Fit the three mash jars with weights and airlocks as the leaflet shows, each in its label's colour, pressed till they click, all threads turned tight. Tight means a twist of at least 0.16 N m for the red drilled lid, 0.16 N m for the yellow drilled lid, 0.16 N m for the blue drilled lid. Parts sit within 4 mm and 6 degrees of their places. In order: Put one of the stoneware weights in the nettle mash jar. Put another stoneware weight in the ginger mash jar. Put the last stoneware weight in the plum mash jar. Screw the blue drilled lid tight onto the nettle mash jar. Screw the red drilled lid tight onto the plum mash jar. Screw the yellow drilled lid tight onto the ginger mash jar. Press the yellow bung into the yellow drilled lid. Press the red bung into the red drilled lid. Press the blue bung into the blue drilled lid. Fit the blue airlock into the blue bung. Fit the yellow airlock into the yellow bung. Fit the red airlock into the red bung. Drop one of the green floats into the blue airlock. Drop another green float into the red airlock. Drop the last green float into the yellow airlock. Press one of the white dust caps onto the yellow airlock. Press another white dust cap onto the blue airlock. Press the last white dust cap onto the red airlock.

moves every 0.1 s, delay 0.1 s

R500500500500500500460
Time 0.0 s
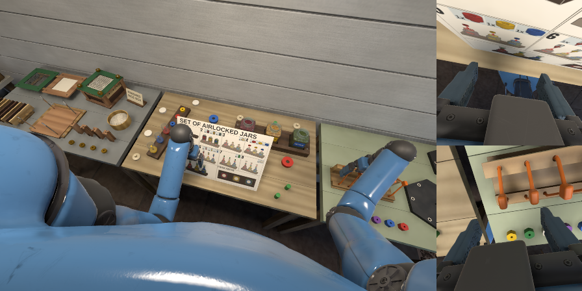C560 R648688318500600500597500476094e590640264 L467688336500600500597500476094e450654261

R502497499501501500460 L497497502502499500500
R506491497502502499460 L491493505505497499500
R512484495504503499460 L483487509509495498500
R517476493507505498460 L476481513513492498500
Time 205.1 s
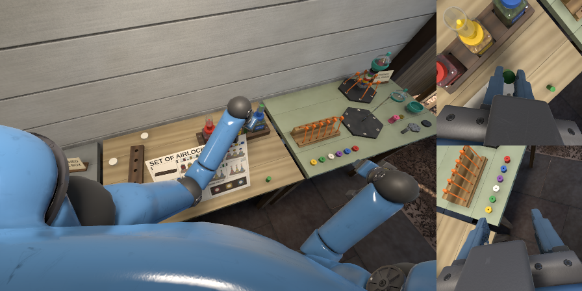C560 R629646308546574548571501429068e559654236 L525659369524590536583500444020e472645290

L446487524500490500500
L445491525501490500500
L448495524501491501500
L453497521500492501500
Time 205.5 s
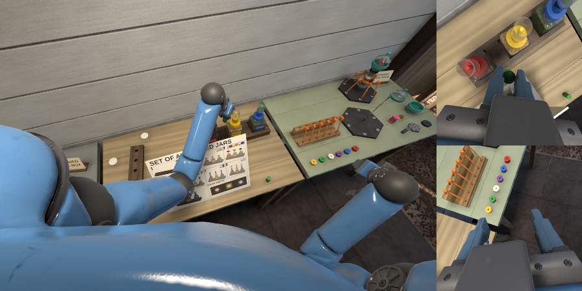C560 R629646308546574548571501429068e559654236 L504655378520590539590499456020e466645293

L462498517500493500500
L473498512501495500500
L484499507501497500500
L494499503
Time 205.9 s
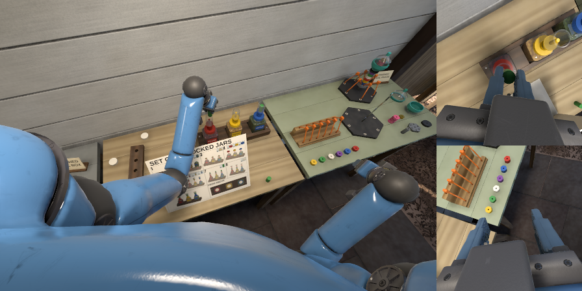C560 R629646308547574548571501429068e559654236 L489654385516590541593500464020e461644296

hold
hold
L500500500
L500503500
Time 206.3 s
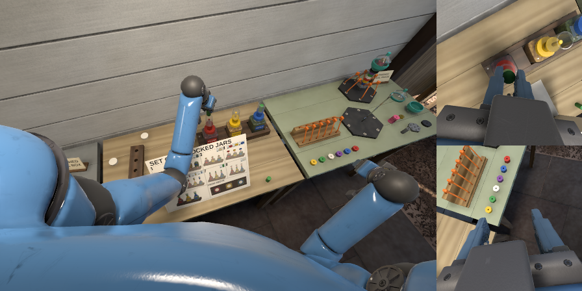C560 R629646308547574548571501429068e559654236 L488654386516590541594500465020e460644297

L500509500
L500514500
L500516500
L500516500
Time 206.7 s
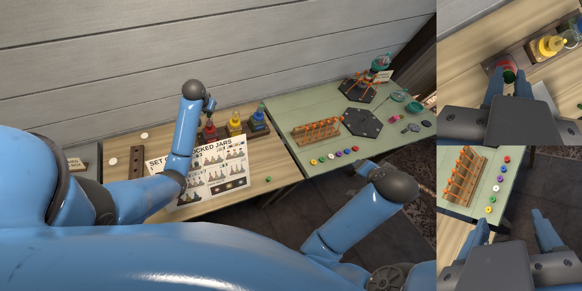C560 R629646308547574548571501429068e559654236 L488658386516590541593500465020e460645295

L500514500
L500510500
L500507500
L500504499
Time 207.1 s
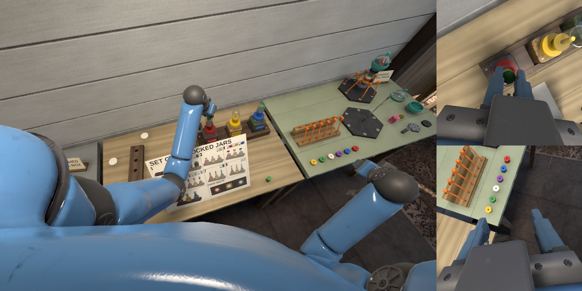C560 R629646308547574548571501429068e559654236 L488664386516590541594500465020e459646292

L500502499
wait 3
L500499500500500500518
hold
hold
